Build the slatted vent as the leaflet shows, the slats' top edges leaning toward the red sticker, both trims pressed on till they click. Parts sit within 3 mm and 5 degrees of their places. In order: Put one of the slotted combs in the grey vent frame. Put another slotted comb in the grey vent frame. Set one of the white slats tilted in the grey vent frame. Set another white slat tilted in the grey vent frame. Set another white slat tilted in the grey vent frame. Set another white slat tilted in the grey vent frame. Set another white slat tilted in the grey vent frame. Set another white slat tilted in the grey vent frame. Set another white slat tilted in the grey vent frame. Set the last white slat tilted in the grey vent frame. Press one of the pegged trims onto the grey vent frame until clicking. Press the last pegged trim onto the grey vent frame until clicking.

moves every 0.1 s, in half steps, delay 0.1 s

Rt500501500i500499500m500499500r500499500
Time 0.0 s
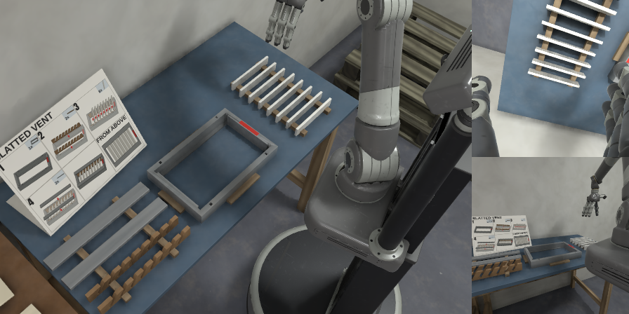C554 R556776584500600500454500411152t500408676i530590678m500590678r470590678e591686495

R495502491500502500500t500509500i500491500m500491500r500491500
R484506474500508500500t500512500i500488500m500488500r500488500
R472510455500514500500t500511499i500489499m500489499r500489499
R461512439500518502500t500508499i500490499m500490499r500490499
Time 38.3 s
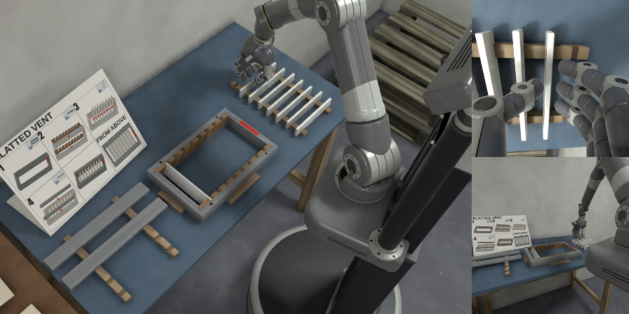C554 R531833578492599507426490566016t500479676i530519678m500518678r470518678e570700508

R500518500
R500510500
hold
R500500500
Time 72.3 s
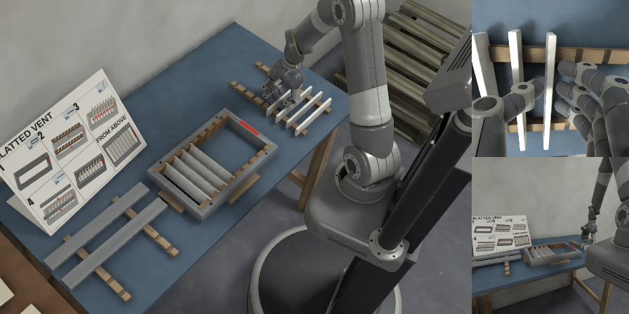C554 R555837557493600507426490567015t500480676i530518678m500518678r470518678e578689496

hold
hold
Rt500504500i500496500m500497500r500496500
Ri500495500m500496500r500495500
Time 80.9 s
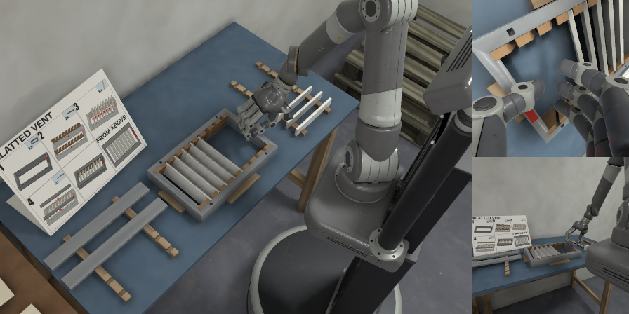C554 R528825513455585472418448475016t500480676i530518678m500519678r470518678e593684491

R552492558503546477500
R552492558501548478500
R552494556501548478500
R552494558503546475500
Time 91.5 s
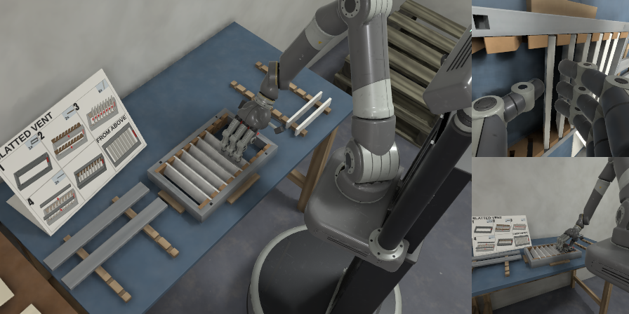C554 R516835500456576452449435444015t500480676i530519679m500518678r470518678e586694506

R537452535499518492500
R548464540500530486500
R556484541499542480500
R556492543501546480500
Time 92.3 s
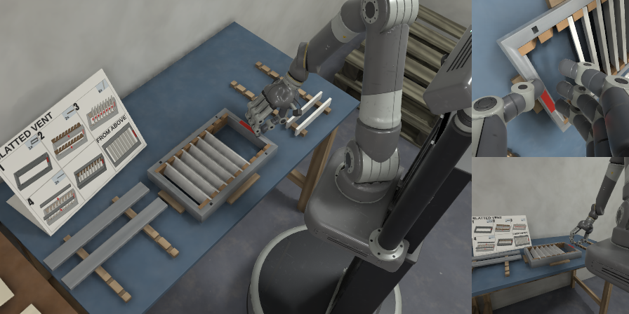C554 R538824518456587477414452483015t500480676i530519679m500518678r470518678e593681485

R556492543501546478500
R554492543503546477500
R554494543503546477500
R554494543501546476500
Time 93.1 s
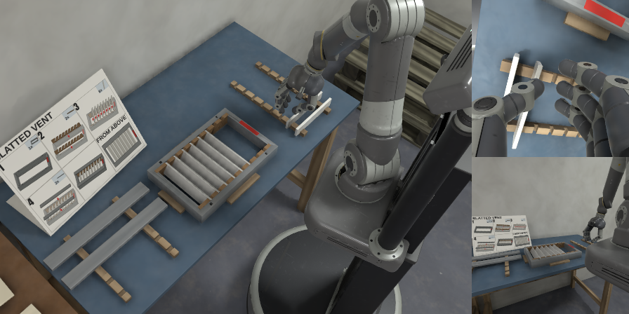C554 R564821538481598503415482550015t500480676i530519679m500518678r470518678e591677475

R537516533502532482500
R521526521500520488500
R507532507
R502524500502500498500
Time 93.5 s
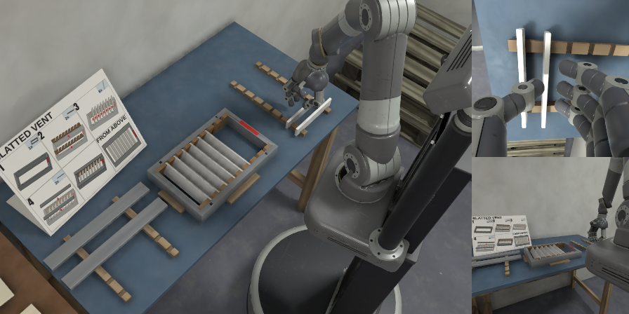C554 R571826544492600506426490567015t500480676i530519679m500518678r470518678e587680480

R500514500
hold
hold
hold
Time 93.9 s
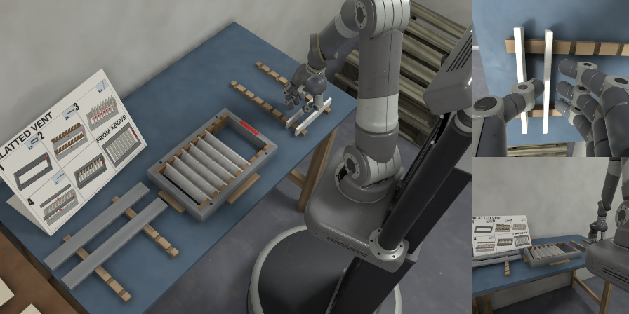C554 R571828544493600507426490567015t500480676i530519679m500518678r470518678e587680481

hold
R500514498
R500530498
R500534500
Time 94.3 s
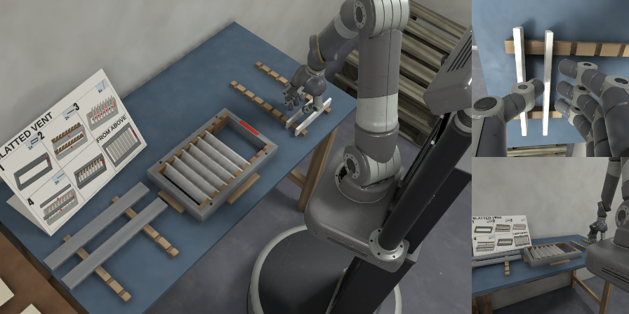C554 R571832544493600507426490567015t500480676i530519679m500518678r470518678e586681484

R502528500
R502520500
R500514500
hold
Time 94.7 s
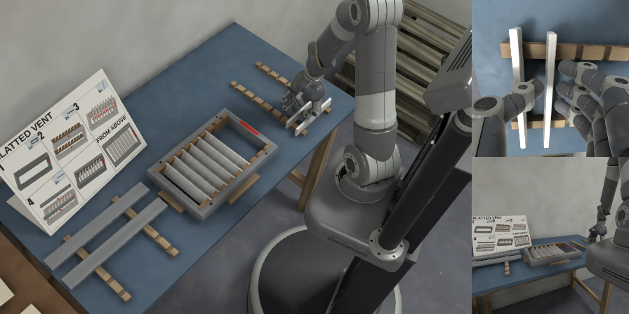C554 R571837544493600507426490566015t500480676i530519679m500518678r470518678e585683489

hold
hold
hold
Rt500504500i500495500m500496500r500495500
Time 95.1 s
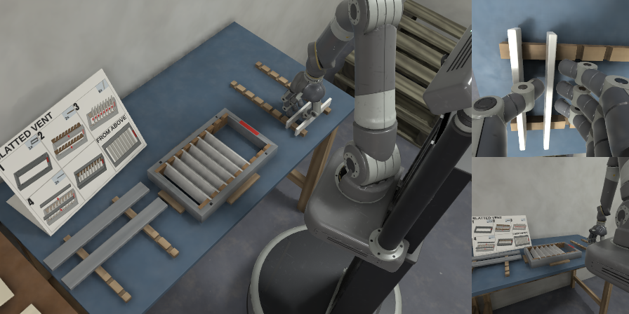C554 R571837544493600507426490566015t500480676i530519679m500518678r470518678e585683489

Rt500505500i500494500m500495500
Rt500505500i500494500m500495500r500495500
Rt500505500i500494500m500495500r500494500
Rt500501500i500494500m500495500r500494500
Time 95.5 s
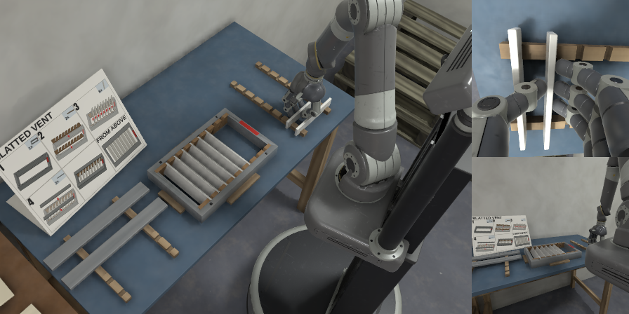C554 R571837544493600507426490566007t500484676i530513679m500514678r470513679e585683489

Rt500501499i500498499m500499499r500499499
Rt500512495i500494497m500495498r500495497
Rt500524488i500489494m500491495r500490494
Rt500531483i500485493m500486494r500485493
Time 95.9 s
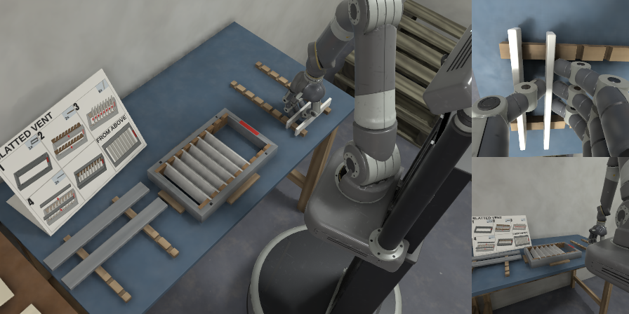C554 R571837544493600507426490567004t500485676i530511678m500512678r470512678e585683489

Rt500529484
R500498500t500528485i500485493m500486494
R500488500
R500472500
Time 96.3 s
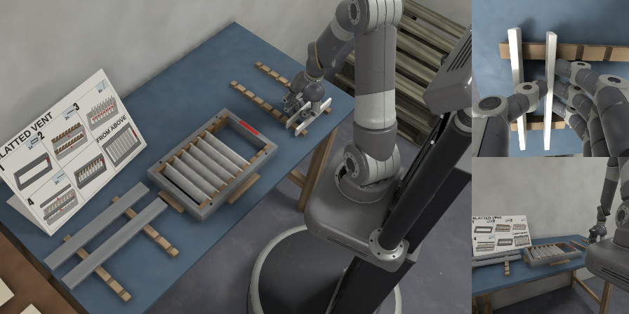C554 R571836544493600507426490567003t500486675i530511678m500512677r470512678e585683488

R500452498
R496436497500496502500
R484430488499484508500
R473438479498472512500
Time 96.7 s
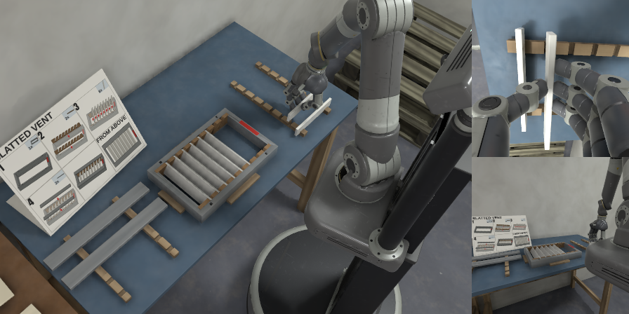C554 R569823543490599507423488562003t500486675i530511678m500512677r470512678e589678476

R464464473496462517500
R457488467497456521500
R455500468497454521500
R455502466495454523500
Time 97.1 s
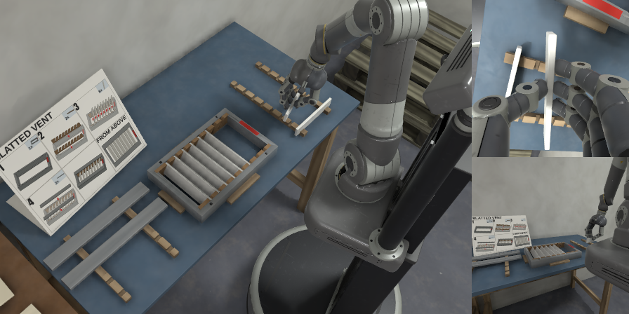C554 R560818536475597499409477535003t500486675i530511678m500512677r470512678e593677473

R455502466495452523500
R455500468497452523500
R453500468497454523500
R453500468497454523500
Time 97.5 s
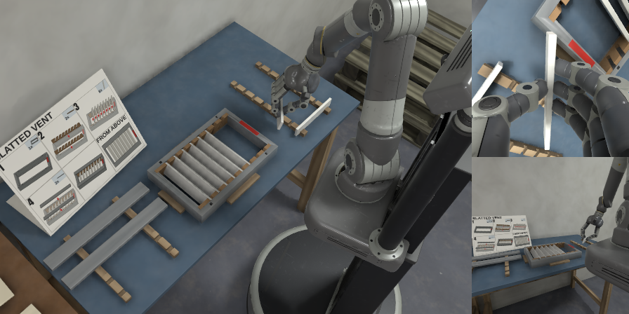C554 R551818529464592487407464506003t500486675i530511678m500512677r470512678e593678476

R455500468497454523500
R455502468497454521500
R453502468495454521500
R453500468495454523500
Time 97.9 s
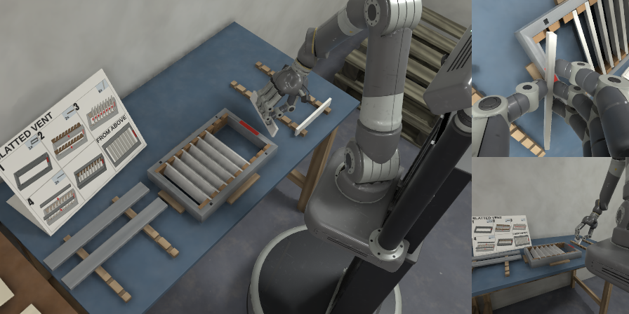C554 R539817520457584468420448471003t500486675i530511678m500512677r470512678e592681486

R453500468497456523500
R454502470497456521500
R460510471496460519500
R467520478498468516500
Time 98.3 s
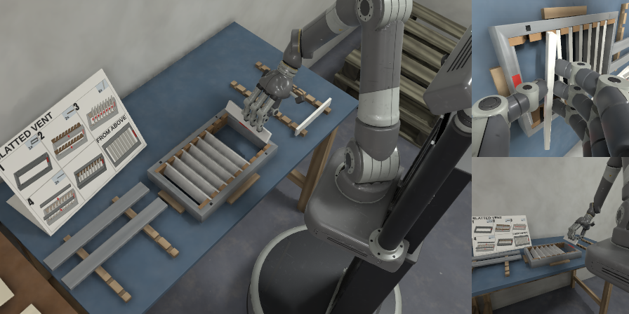C554 R529818513458576451443436449003t500486675i530511678m500512677r470512678e590687496

R482528486499482510500
R493530495
R500522500500500500500
R500512500
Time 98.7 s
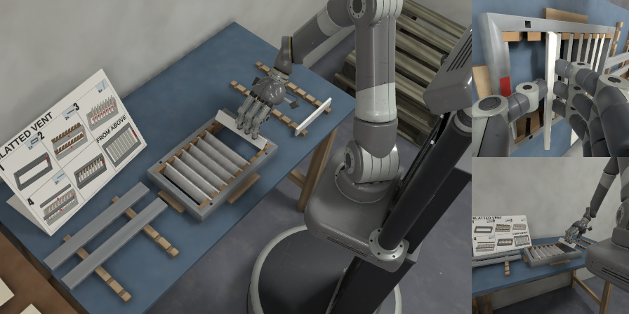C554 R527824511459574447450433445003t500486675i530511678m500512677r470512678e589691503

hold
hold
hold
R497506496
R495514493502502500500
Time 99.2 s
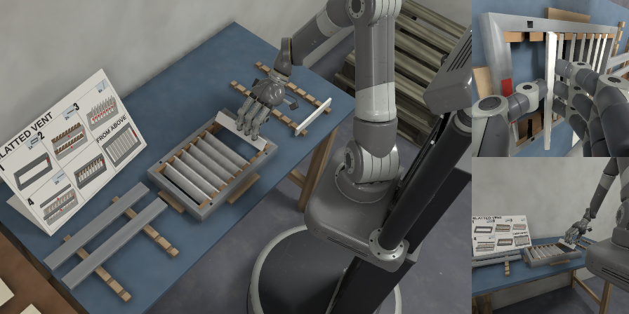C554 R527825511459574448450433445003t500486675i530511678m500512677r470512678e588692503

R493514493
R493512495
R494510497498502498500
R494508501
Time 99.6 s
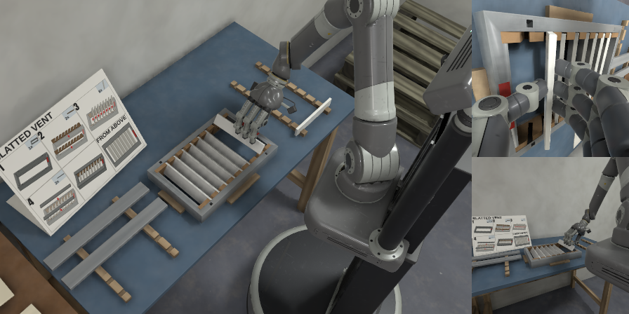C554 R525828510458575448449434445003t500486675i530511678m500512677r470512678e587693505

R494506501
R496506499
R497508496502500502500
R499510496
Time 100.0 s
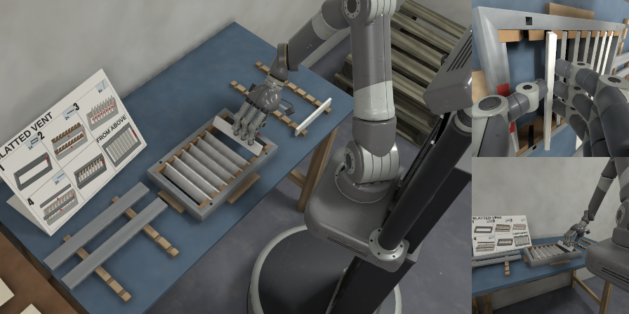C554 R524830509458575448448434446003t500486675i530511678m500512677r470512678e587694506

R497512494503502504500
R497512490505502505500
R499508494
R500502498
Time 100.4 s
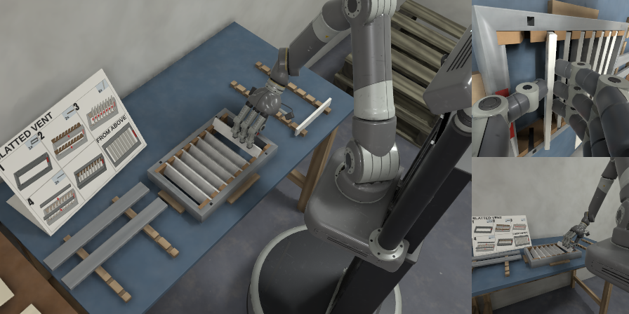C554 R523832508456575450450434445003t500486675i530511678m500512677r470512678e587695507

hold
hold
R500500500504502497500t500514494i500492497m500492497r500492497
R498500498505502495500t500501500i500499500m500499500r500499500
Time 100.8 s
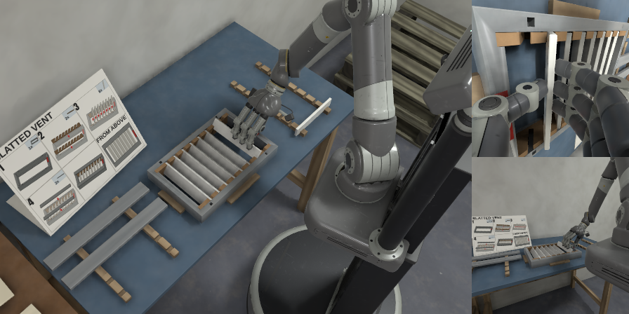C554 R523832508456576452449435444003t500486675i530511678m500512677r470512678e587694506

R498500498505500495500t500498500i500501500m500501500r500501500
R500500500507500495500t500498500i500503500m500503500r500503500
R500498500505500495500t500497499i500504499m500504499r500504499
hold
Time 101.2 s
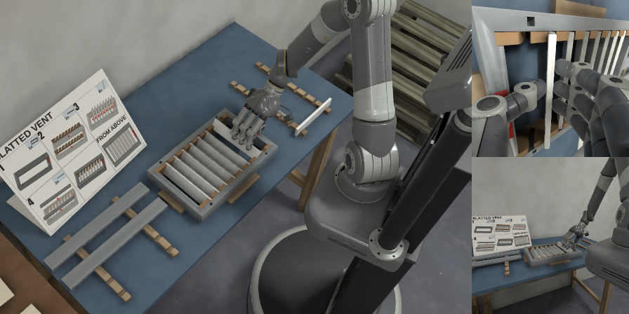C554 R523832508459579455446439442009t500482676i530514678m500515678r470515678e586692503

R500500500i500503500m500503500r500503500
Rt500499500i500503500
Rt500499501m500502501
hold
R500498502r500501500
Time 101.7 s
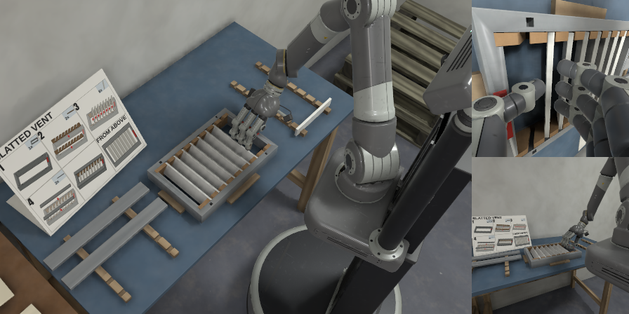C554 R523832508459579455446439442014t500481676i530518678m500518678r470517678e585692503

R505484505t500499500
R512468513
R525454521499508496500
R538450527499518492500
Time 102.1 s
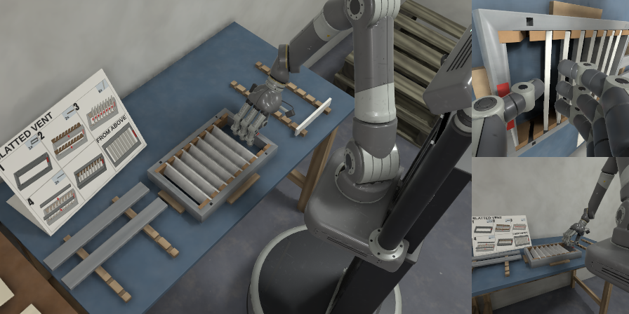C554 R526826511459580456444440443015t500480676i530518678m500518678r470518678e588688498

R548468526500530488500
R554488525500542484500
R556498525502546482500
R556498525501546480500
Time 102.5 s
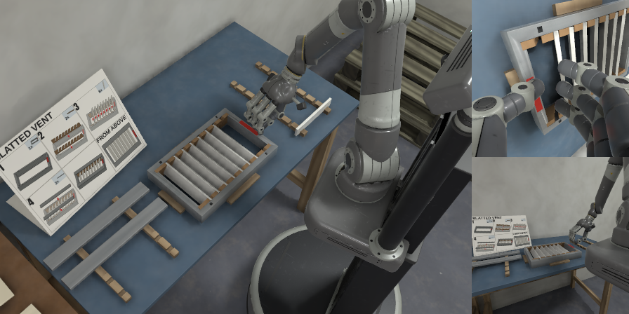C554 R538822517457585469423448462015t500480676i530518678m500518678r470518678e592682487

R556498525501548480500
R556498527501548480500
R556498527501546480500
R556500525501546480500
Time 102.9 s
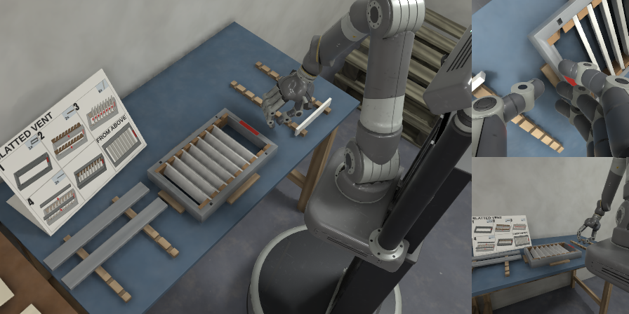C554 R551821523462591485408461494015t500480676i530518678m500518678r470518678e594678478

R554500525501548480500
R554498525501548480500
R554498525501546480500
R554498527501546480500
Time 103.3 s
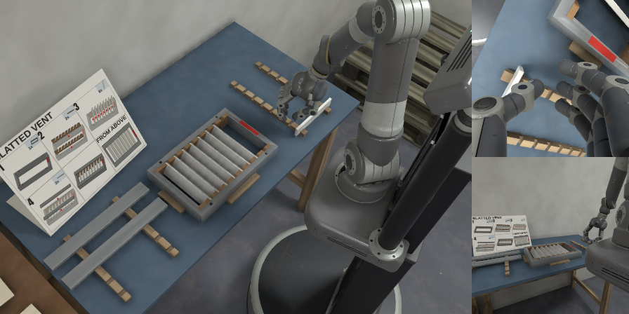C554 R563821529473596498408475529015t500480676i530518678m500518678r470518678e594676472

R554498527501546480500
R552500525501546480500
R547510522501542480500
R537520519502534484500
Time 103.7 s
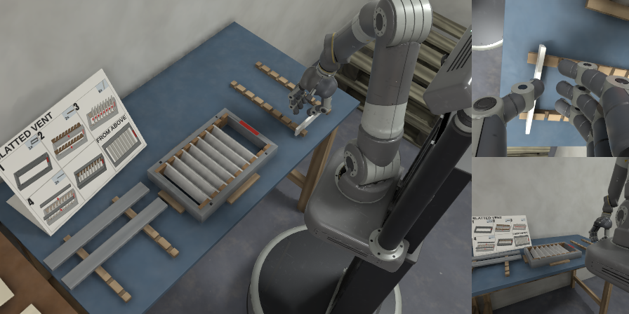C554 R575822535488599505421487560015t500480676i530518678m500518678r470518678e593676470

R522528513501520490500
R509532505
R502524500
R500514498
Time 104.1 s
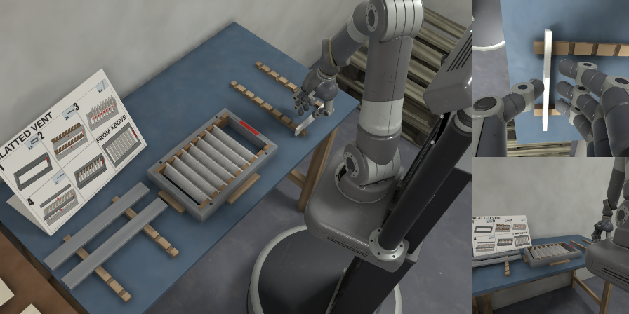C554 R579828537493600506426490567015t500480676i530518678m500518678r470518678e591678476

hold
hold
hold
R500514500
R500528500
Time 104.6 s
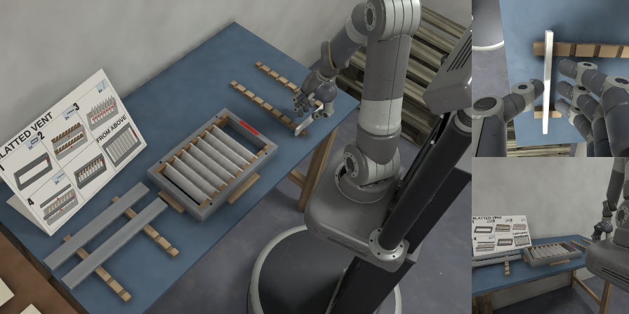C554 R579829537493600507426490566015t500480676i530518678m500518678r470518678e590678478

R500532500
R500528500
R500522498
R500514500
